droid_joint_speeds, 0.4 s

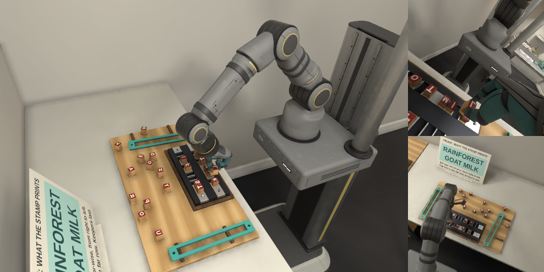R joints -4 36 10 91 -2 85 -157, 407 64 89, 8 -14 -99, -99 10 -10, 6, tips 13 26 104, 14 52 105, 6 38 53. Torso joints 581. Base. Camera 732 646 754, -34 -70 -63, -92 40 5

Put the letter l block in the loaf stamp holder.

[-0.04, 0.00, -0.05, 0.00, 0.00, -0.01, -0.05, 1.00, 0.000, 0.000, 0.000, 0.000, 0.000, 0.000, 0.000, 0.000, 0.000, 0.000, 0.000, 0.000, 0.000]
